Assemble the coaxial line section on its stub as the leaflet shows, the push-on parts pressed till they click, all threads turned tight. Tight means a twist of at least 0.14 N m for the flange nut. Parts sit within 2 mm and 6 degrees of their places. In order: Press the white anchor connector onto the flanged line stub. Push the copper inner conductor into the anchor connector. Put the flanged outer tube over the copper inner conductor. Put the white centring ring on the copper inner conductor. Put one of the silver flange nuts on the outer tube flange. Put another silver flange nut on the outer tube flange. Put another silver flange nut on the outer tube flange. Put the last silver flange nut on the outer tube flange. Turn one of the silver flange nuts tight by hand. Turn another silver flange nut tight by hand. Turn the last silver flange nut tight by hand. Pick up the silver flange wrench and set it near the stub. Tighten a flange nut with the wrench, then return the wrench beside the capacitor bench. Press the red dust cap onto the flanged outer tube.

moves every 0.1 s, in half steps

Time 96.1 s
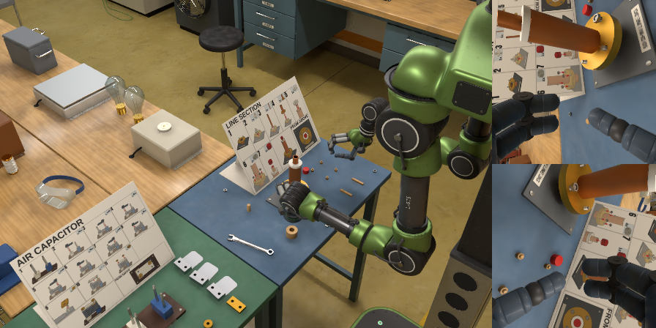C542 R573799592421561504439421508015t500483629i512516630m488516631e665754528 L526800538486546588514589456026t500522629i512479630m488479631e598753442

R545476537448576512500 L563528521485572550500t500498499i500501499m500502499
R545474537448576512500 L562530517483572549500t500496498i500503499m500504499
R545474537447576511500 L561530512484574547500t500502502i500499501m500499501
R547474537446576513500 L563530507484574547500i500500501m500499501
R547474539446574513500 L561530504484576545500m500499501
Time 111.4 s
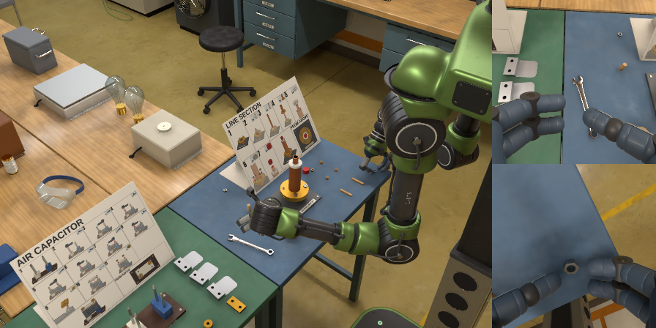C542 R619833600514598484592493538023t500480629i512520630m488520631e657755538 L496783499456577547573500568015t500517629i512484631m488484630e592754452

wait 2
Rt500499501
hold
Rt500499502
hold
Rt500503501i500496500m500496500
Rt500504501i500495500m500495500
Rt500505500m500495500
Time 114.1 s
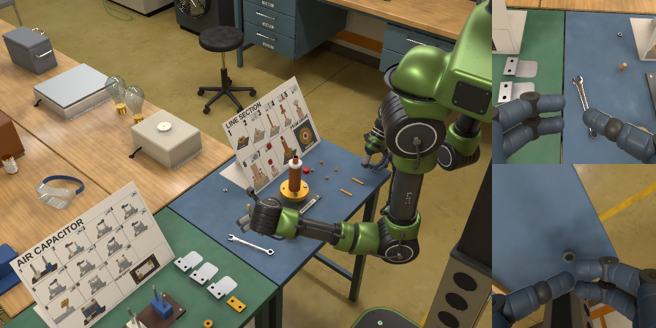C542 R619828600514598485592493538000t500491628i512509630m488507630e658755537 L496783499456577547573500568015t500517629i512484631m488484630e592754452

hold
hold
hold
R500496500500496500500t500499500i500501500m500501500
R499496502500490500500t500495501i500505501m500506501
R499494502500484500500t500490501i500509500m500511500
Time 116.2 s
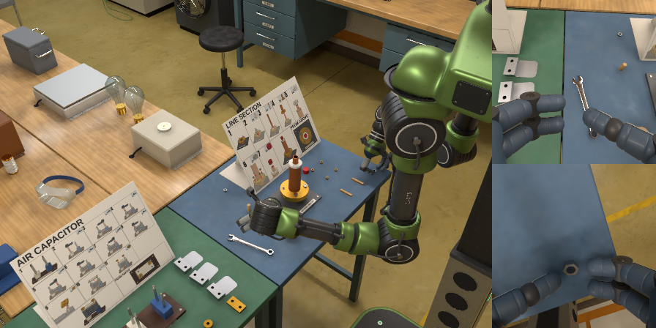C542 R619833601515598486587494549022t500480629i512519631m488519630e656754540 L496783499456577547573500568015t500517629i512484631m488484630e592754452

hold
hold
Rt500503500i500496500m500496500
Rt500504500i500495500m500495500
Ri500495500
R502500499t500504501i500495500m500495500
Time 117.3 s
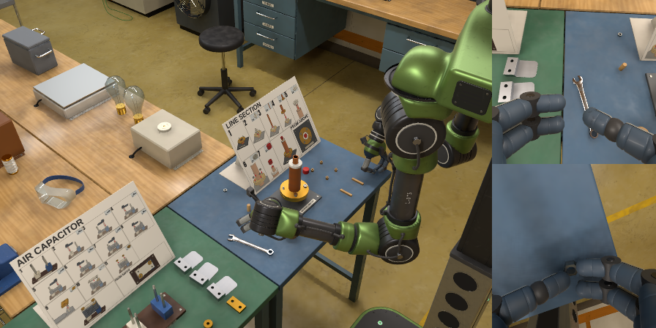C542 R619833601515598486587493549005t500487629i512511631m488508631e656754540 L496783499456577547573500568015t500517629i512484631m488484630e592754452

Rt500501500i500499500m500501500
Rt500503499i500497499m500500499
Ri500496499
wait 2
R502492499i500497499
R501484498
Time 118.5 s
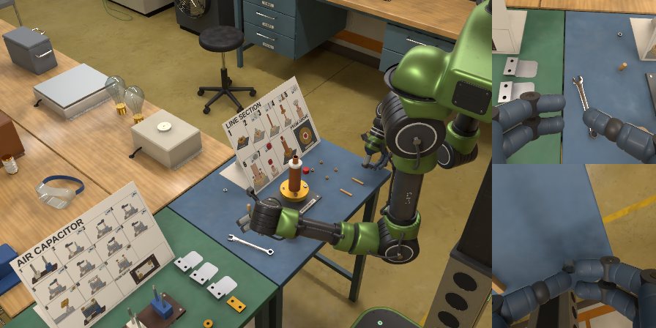C542 R619828601515598486587493550002t500489629i512510630m488507630e657755539 L496783499456577547573500568015t500517629i512484631m488484630e592754452

R501494498
hold
R501498498
hold
R499498498
R483494495498502499500
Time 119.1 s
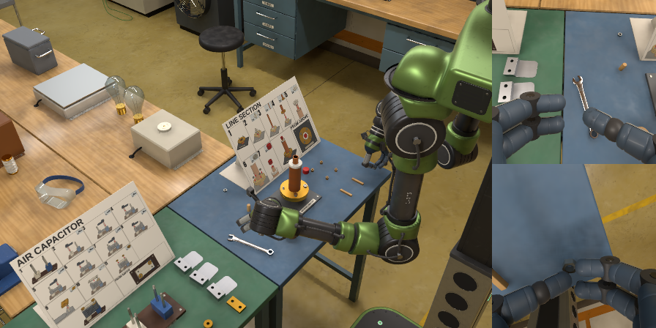C542 R619827601515598486587493550002t500489629i512510631m488507630e657755539 L496783499456577547573500568015t500517629i512484631m488484630e592754452

R461490492
R435484488496502501500
R415480485495502503500
R401478481495502503500
R398476479495504503500
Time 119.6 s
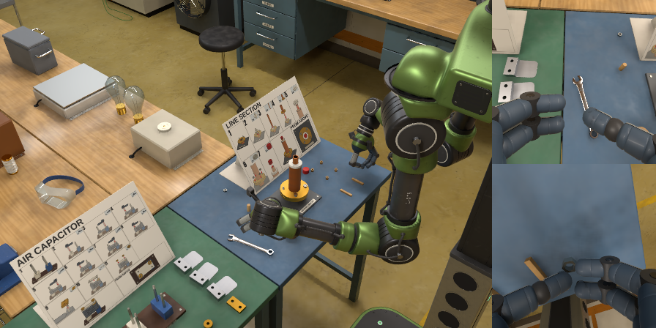C542 R604824598515597483587495548001t500490629i512509631m488507630e654754543 L496783499456577547573500568015t500517629i512484631m488484630e592754452

R398474477496504501500
R398474479495506503500i500499499
R398474477495506503500t500504501i500495500m500497501
R398474477495506503500
R398474477495504503500t500504501
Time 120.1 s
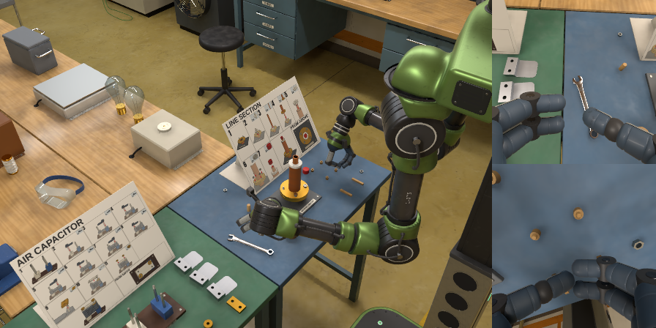C542 R580818594514597479589497545000t500493629i512506631m488505631e645753549 L496783499456577547573500568015t500517629i512484631m488484630e592754452

R398474477497504503500t500501499i500499499
R401476476497504503500t500501499i500499499m500498499
R432482482t500501499
Ri500499500
R495496496499502502500
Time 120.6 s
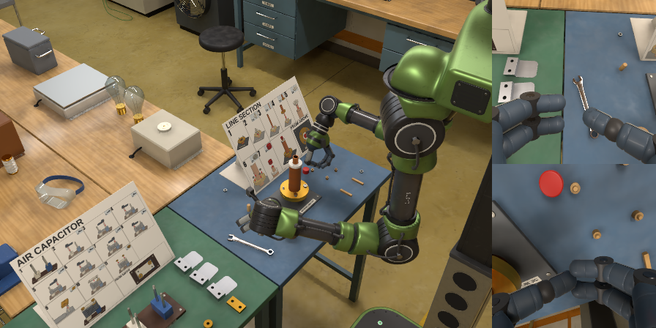C542 R562814589513596477590499543000t500494629i512505630m488504630e636750554 L495783499456577547573500568015t500517629i512484631m488484630e592754452

hold
hold
hold
R518502503500506500500
R539506510501512498500t500496500i500504500m500504500
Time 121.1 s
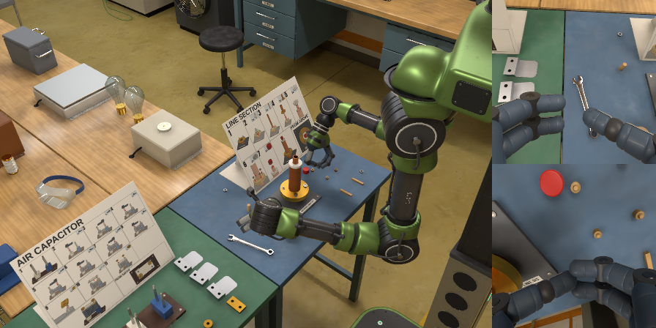C542 R562814589512596476591499542000t500494629i512504630m488504630e637750554 L496783499456577547573500568015t500517629i512484631m488484630e592754452

R568512517502522499500t500490500i500511500m500512500
R589516523503530497500t500487500i500514500m500515500
R607518526505536497500t500489500
R615518529506538495500t500494500
R617522527506540495500
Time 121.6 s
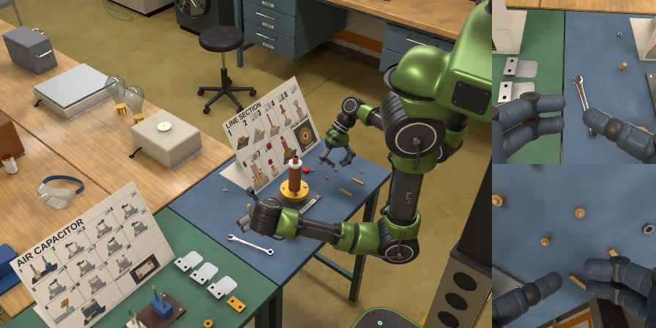C542 R582818595508597476598497520021t500480629i512518630m488518630e650754545 L496783499456577547573500568015t500517629i512484631m488484630e592754452

R613524526506540495500
R604524523506538495500i500501500
R588524518506536495500
R563532513506526495500
R538536507505516497500
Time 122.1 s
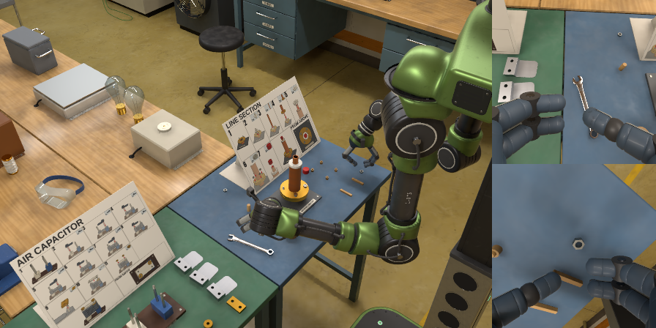C542 R603824600504597478599494491023t500479629i512519630m488519630e658755535 L496783499456577547573500568015t500517629i512484631m488484630e592754452

R518528503
R508514500502504499500
hold
hold
hold
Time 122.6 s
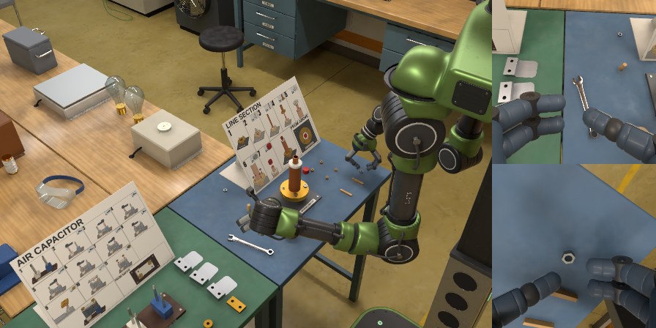C542 R606827601504598479599493487023t500479629i512519630m488519630e659755534 L496783499456577547573500568015t500517629i512484631m488484630e592754452

R499506498500502500500
R497516497500506500500
R496520499
R498520499
R500518500
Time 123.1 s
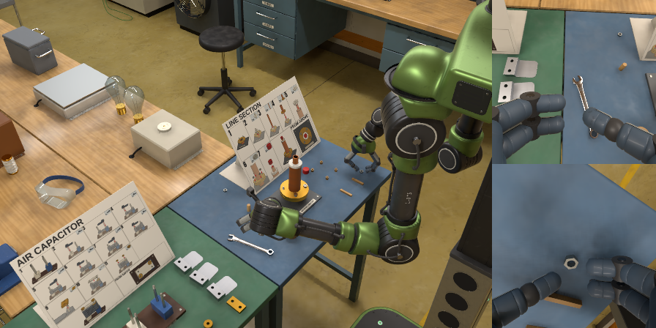C542 R605831600504598479599493484023t500479629i512519630m488519630e659755535 L496783499456577547573500568015t500517629i512484631m488484630e592754452

R502516499
R502510499
hold
hold
Rt500504500i500496500m500496500
Ri500495500m500495500
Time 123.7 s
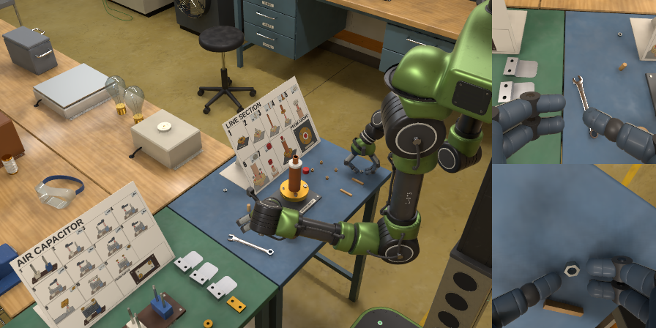C542 R605833600504598479599493484021t500480629i512519630m488519630e658755535 L496783499456577547573500568015t500517629i512484631m488484630e592754452

Rt500504500
Rt500504500i500495500m500495500
R501500498t500504500i500495500m500495500
Rt500504500i500495500m500495500
Rt500504500i500495500m500495500
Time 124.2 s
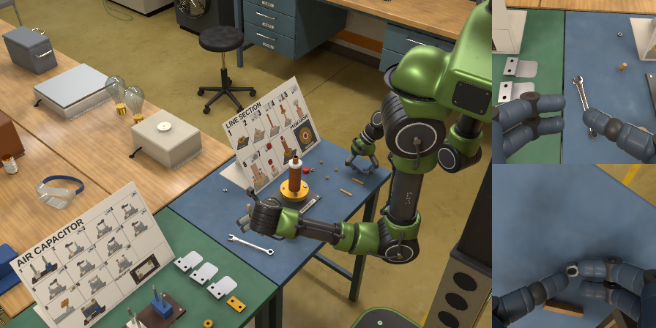C542 R605833600504598479599493484007t500487629i512511631m488511630e658755535 L496783499456577547573500568015t500517629i512484631m488484630e592754452

Rt500502500i500500501m500495500
Rt500499500i500500499m500495500
R502500499t500501500i500499499m500500499
Rt500503499i500497499m500500499
hold
Ri500497499
Ri500496499
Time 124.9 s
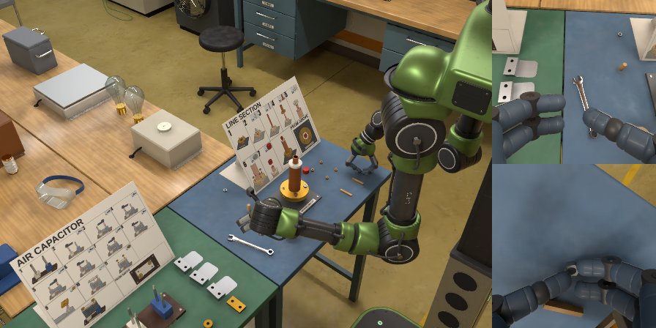C542 R605833600504598479599493484002t500489629i512511631m488507630e658755535 L496783499456577547573500568015t500517629i512484631m488484630e592754452

Ri500496498
Rt500502499m500499500
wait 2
R501492498
R502486499
R502480501t500501500i500497499m500501500
R502478501i500498499
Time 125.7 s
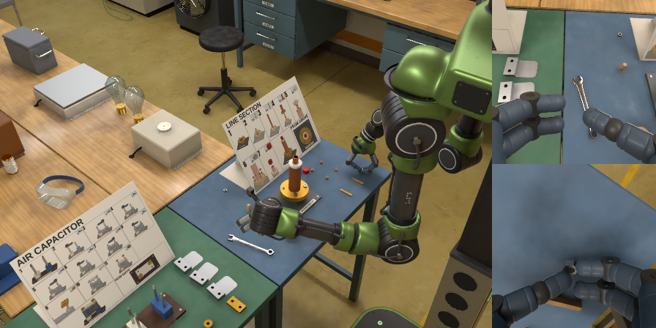C542 R605831600504598479599493484002t500489629i512510631m488506630e659755534 L496783499456577547573500568015t500517629i512484631m488484630e592754452

R500476500
R501478498
R501484498
hold
hold
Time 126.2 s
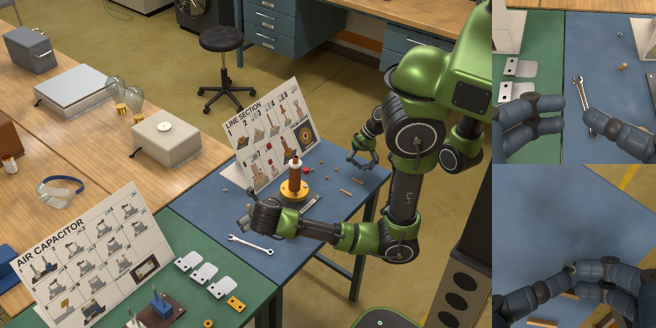C542 R605827600504598479599493484002t500489629i512510631m488507630e659755534 L496783499456577547573500568015t500517629i512484631m488484630e592754452

hold
R483494495498496501500
R463488491497492503500i500499500
R437482487495486503500
R420478482493482504500
R406474480493480504500
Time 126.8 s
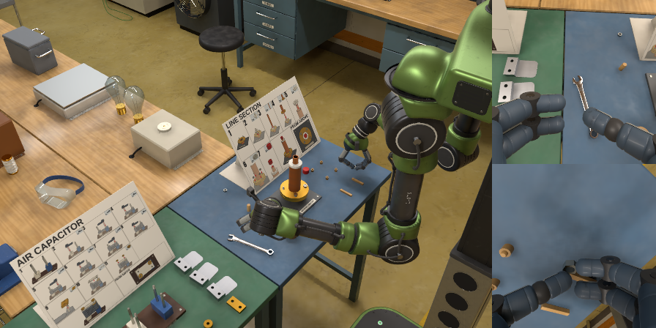C542 R595825598504597477600494492002t500489629i512510631m488507630e656755538 L496783499456577547573500568015t500517629i512484631m488484630e592754452

R402472479492478506500
R403470477492478506500
R403470477492478506500
R403470477492480506500
R401470474493480504500t500501499
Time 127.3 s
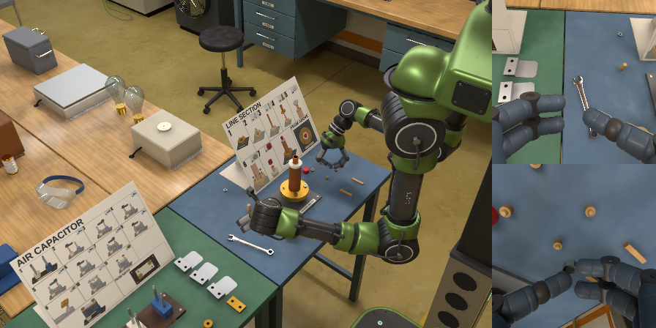C542 R573818593505596472600498509002t500489629i512510631m488507630e646753548 L496783499456577547573500568015t500517629i512484631m488484630e592754452

R404470473494480505500
R404470473494482505500
R404470473494482505500
R402470472494480505500
R405472469494478505500
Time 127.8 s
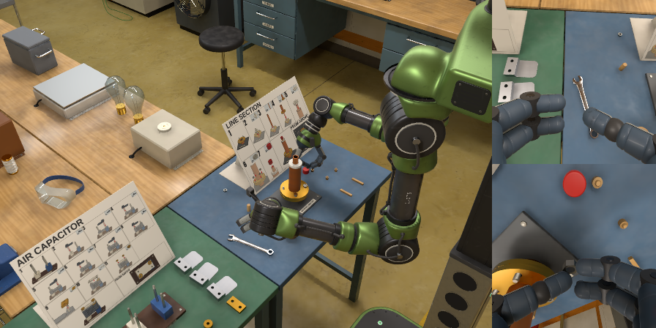C542 R550812587507595468597501525002t500490629i512510631m488507630e631748556 L496783499456577547573500568015t500517629i512484631m488484630e592754452

R412478467494478505500
R436492464494484505500
R461504463497490503500
R485512466
R496514472
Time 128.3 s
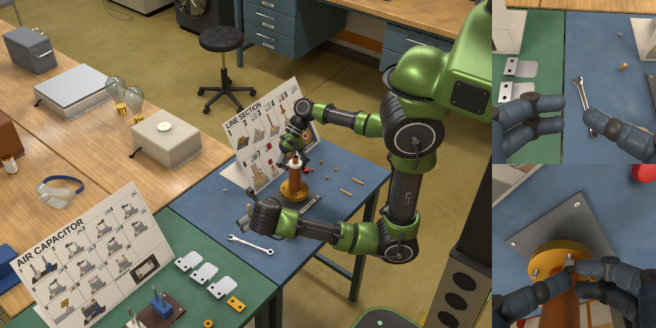C542 R536811579509594466593503536002t500490629i512510631m488507630e620743559 L495783499456577547573500568015t500517629i512484631m488484630e592754452

R503516478
R504516480
hold
R502504494
hold
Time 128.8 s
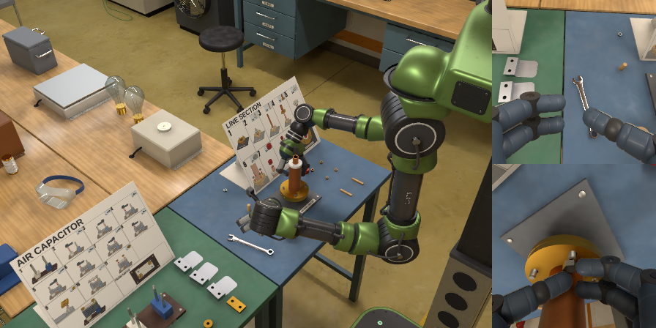C542 R536814576509594466593504536002t500490629i512510631m488508630e621744557 L496783499456577547573500568015t500517629i512484631m488484630e592754452

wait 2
R502502499
R505508497
R505510497
R504510499
R502508499
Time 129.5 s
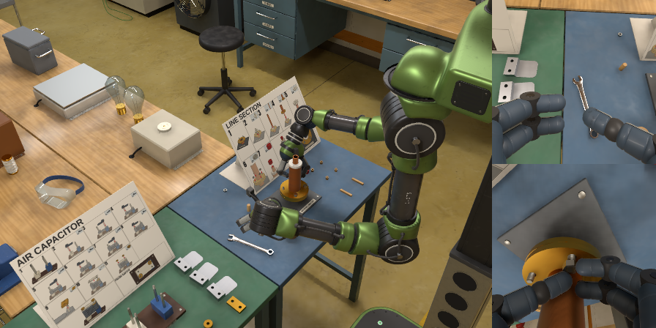C542 R537816576509594466593504536002t500490629i512510631m488508630e621744557 L496783499456577547573500568015t500517629i512484631m488484630e592754452

R502508499
hold
Ri500498499
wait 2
R502500501500498500500i500499499
Ri500500501
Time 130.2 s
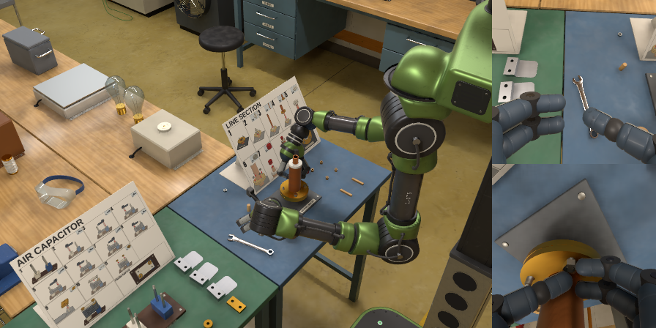C542 R537817575509594466593504536002t500490629i512510631m488507630e620743558 L496783499456577547573500568015t500517629i512484631m488484630e592754452

Rt500498500i500502500m500502500
Rt500497500i500503500m500503500
Rt500495500i500504500m500505500
Rt500495501i500505500m500506501
Rm500505501
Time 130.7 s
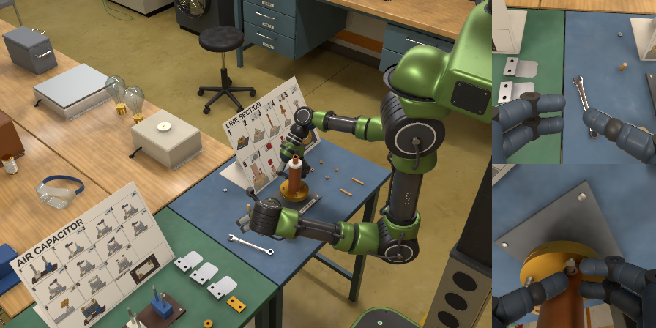C542 R537817576509594466593504536011t500485629i512515631m488512630e620743558 L496783499456577547573500568015t500517629i512484631m488484630e592754452

Ri500502499m500504500
Rm500502500
Rt500499500
R501492504
R501482517
R501468530
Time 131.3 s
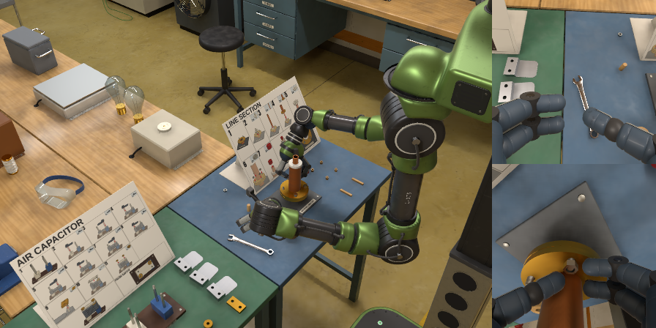C542 R537816577509594466593504536016t500483629i512516631m488515630e620743558 L496783499456577547573500568015t500517629i512484631m488484630e592754452

R505460539501498502500
R517456547508494509500
R536456553516488515500
R556458550521482521500
R570462546526480525500
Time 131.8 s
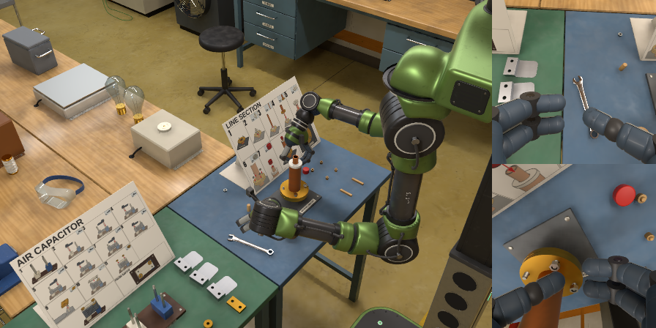C542 R541807588503597474590508543016t500483629i512516631m488515630e626745559 L496783499456577547573500568015t500517629i512484631m488484630e592754452

R579466543528478525500
R585468543530480526500
R589466544530480526500
R595466546530482526500
R597464546532482524500
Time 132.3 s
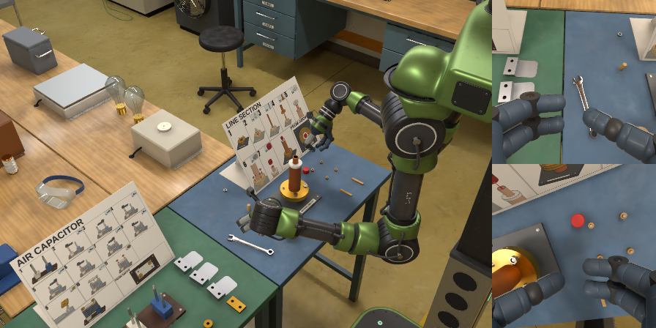C542 R560799598485599496580515559016t500483629i512516631m488515630e643752550 L496783499456577547573500568015t500517629i512484631m488484630e592754452

R597466544533484523500
R596466542533484523500
R595466539535484523500
R595466539535484521500
R595466539535486521500
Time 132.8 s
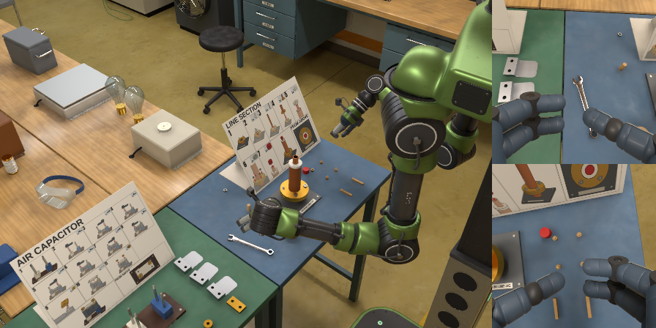C542 R581791609465592518569511572016t500483629i512516631m488515630e657755538 L496783499456577547573500568015t500517629i512484631m488484630e592754452

R593466537535486521500
R591466536536488519500
R581470531531490516500
R563478525526494512500
R541486517517496507500
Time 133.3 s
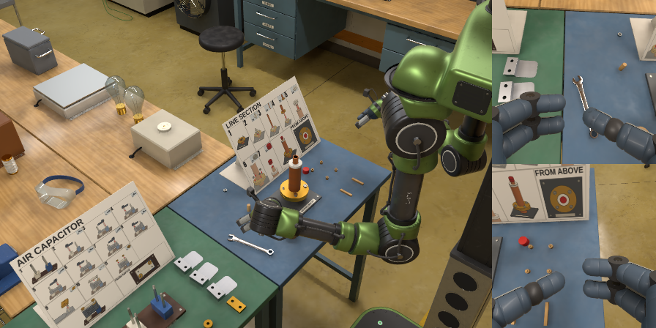C542 R600784617450579536561502579016t500483629i512516631m488515630e660754529 L496783499456577547573500568015t500517629i512484631m488484630e592754452

R520492508
R508496502
hold
hold
B501500500
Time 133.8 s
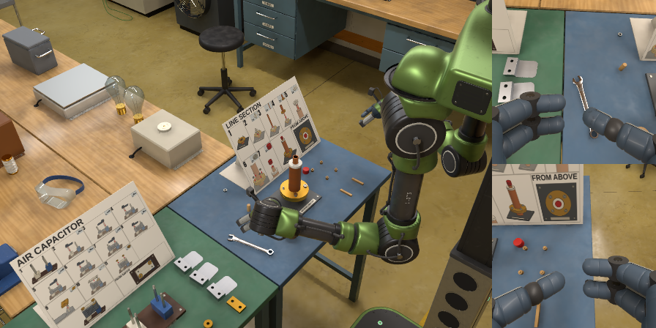C542 R602783619449577539560500580016t500483629i512516631m488515630e660754528 L496783499456577547573500568015t500517629i512484631m488484630e592754452

B508500500
B520501500
R497502503500500500500 B533501500
B543501499
R489506509 B547502499
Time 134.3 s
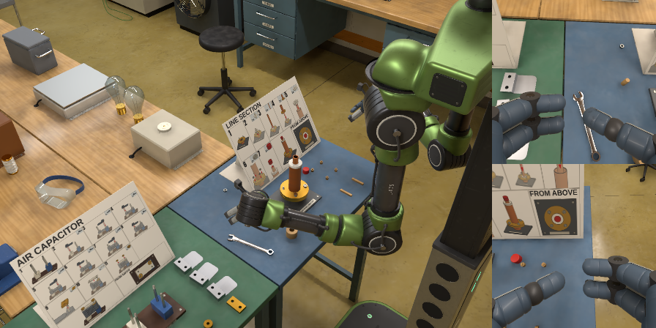C542 R591783628449577539560500580016t500483629i512516631m488515630e650754537 L484783509456576547573500568015t500517629i512484631m488484630e582754460

B544502500
B537501500
B525501500
R514492488501500502500 B511501500
hold
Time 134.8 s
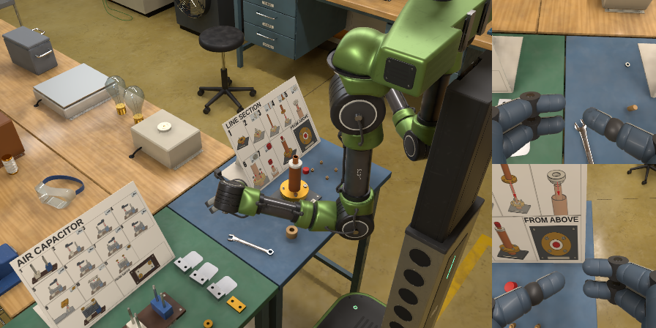C542 R579783638449577539560500580016t500483629i512516631m488515630e637754547 L472784519456577547573500568015t500517629i512484631m488484630e570754471

hold
hold
hold
hold
hold
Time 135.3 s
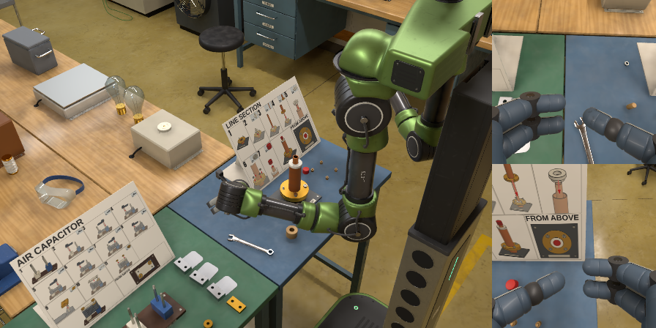C542 R579783638449577539560500580016t500483629i512516631m488515630e637754547 L473783519456577547573500568015t500517629i512484631m488484630e569754471

hold
hold
hold
hold
hold
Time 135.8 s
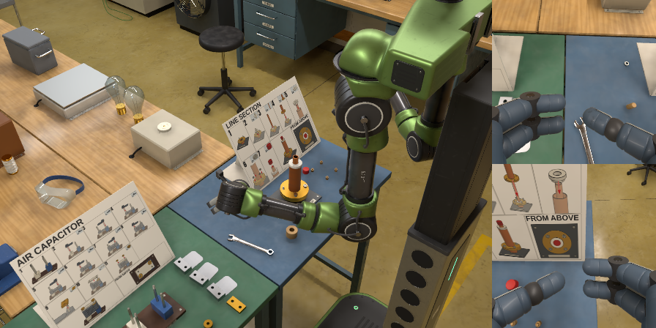C542 R580783637449576539560500580016t500483629i512516631m488515630e637754547 L473783518456577547573500568015t500517629i512484631m488484630e569754471

L499510518498492493500t500504500i500497499m500496500
L497522537494484484500
L496538561492474470500i500497500
L495550580491464462500
L494558596488456457500
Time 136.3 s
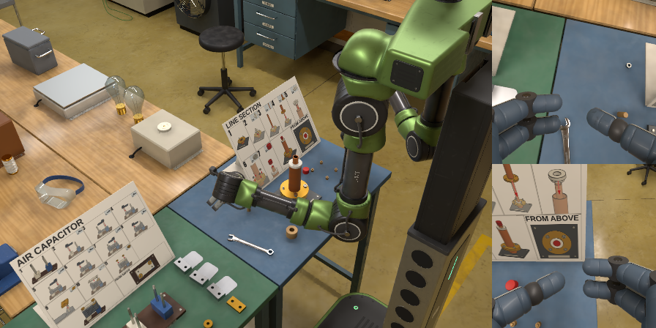C542 R579783638449577539560500580016t500483629i512516631m488515630e637754547 L472791530465587535559491580023t500521629i512481631m488481630e565755471

L493564606487450454500
L495566611487448454500
L497566612487446454500
L497564612487446454500
L498566610489444455500
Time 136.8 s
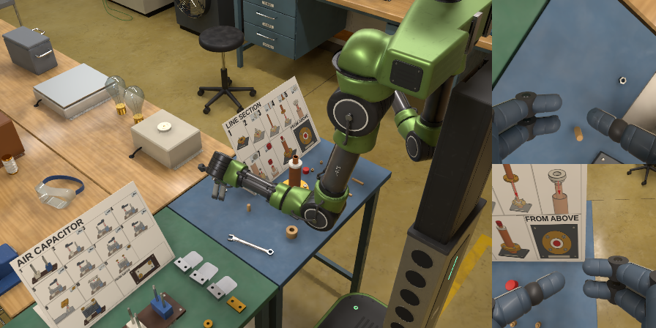C542 R579783638449577539560500580016t500483629i512516631m488515630e637754547 L471807555489598514517488598023t500521629i512481631m488480630e548753480

L498566610486442456500
L501568607484440457500
L504564604483440459500
L508562597481442465500
L510554572487456475500
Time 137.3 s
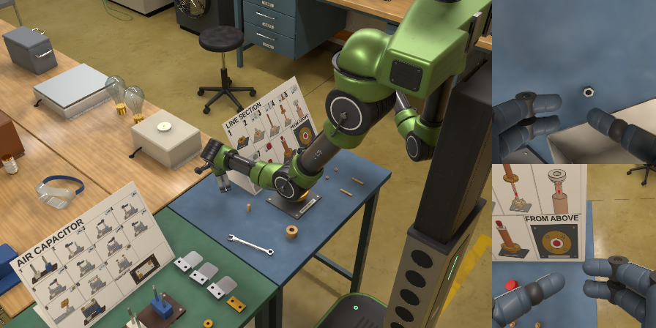C542 R579783638449577539560500580016t500483629i512516631m488515630e637754547 L472822578517598502471503596023t500521629i512481631m488480630e530744501

L509546545491472487500
L507530519
hold
L502502499500498500500
hold
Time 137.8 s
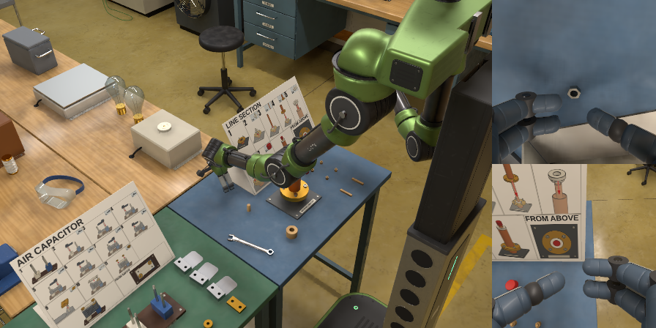C542 R579783638449577539560500580016t500483629i512516631m488515630e637754547 L473827582521598501462507592023t500521629i512481631m488480630e525739508

hold
L501500498500496500500
L501500498500492500500
L501502498500488500500
L501502498502486501500
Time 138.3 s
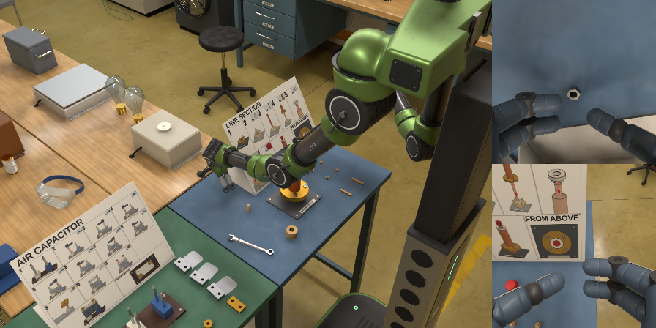C542 R579783638449577539560500580016t500483629i512516631m488515630e637754547 L473828582521598502458507590023t500521629i512481631m488480630e525739508

L503502497502486501500
L503502497500486500500
L502502499500486500500
L502502499500486500500
L501504498499486502500
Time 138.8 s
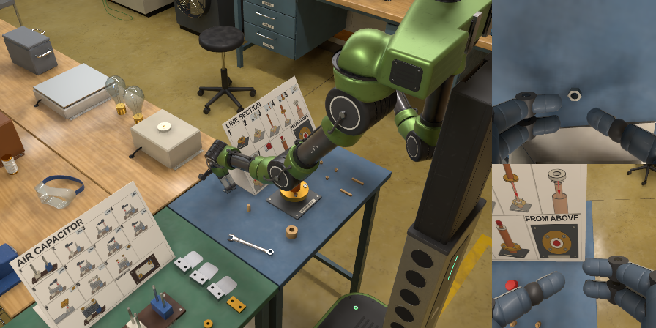C542 R579783638449577539560500580016t500483629i512516631m488515630e637754547 L473829582521598505448507585023t500521629i512481631m488480630e527741507

L501502498499486502500
L501502498500486500500
L503502497500486500500
L502508499
L502514499
